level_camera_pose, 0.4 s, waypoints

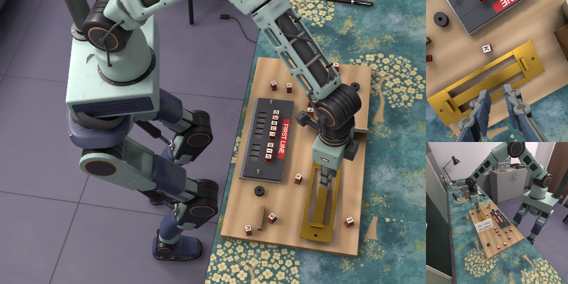R 142 1169 637, 0 100 1, 47 -1 89, 24. Camera 1270, -9 84 54, 99 11 0
R535792409500600501547499589024

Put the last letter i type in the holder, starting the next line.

R545798390501600500591499542024
